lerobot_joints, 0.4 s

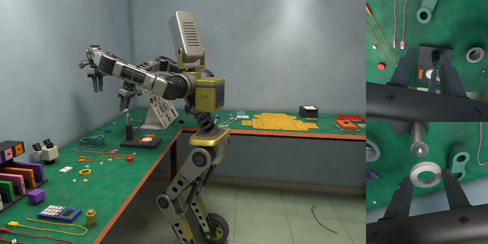R joints 108 -5 -99 87 89 -79 88, 424 114 214, 34 3 -94, -9 100 0, 42. L joints 116 31 -101 70 110 -101 -133, 522 200 327, 0 0 -100, 15 -99 0, 35. Torso joints 357. Base. Camera -583 1331 540, 44 -86 -26, -89 -45 -1
{"right_j1.pos": 108.4, "right_j2.pos": -4.9, "right_j3.pos": -99.2, "right_j4.pos": 87.5, "right_j5.pos": 88.7, "right_j6.pos": -79.0, "right_j7.pos": 88.0, "right_grip.pos": 39, "left_j1.pos": 116.2, "left_j2.pos": 31.3, "left_j3.pos": -100.5, "left_j4.pos": 69.7, "left_j5.pos": 109.8, "left_j6.pos": -100.9, "left_j7.pos": -133.1, "left_grip.pos": 32, "t1.pos": 357.4, "forward.pos": 0.0, "left.pos": 0.0, "turn_left.pos": 0.0}

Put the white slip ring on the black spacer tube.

{"right_j1.pos": 108.1, "right_j2.pos": -4.5, "right_j3.pos": -99.6, "right_j4.pos": 92.6, "right_j5.pos": 87.4, "right_j6.pos": -78.9, "right_j7.pos": 92.9, "right_grip.pos": 30, "left_j1.pos": 116.2, "left_j2.pos": 31.3, "left_j3.pos": -100.5, "left_j4.pos": 69.6, "left_j5.pos": 109.8, "left_j6.pos": -100.9, "left_j7.pos": -133.1, "left_grip.pos": 32, "t1.pos": 357.4, "forward.pos": 0.0, "left.pos": 0.0, "turn_left.pos": 0.0}
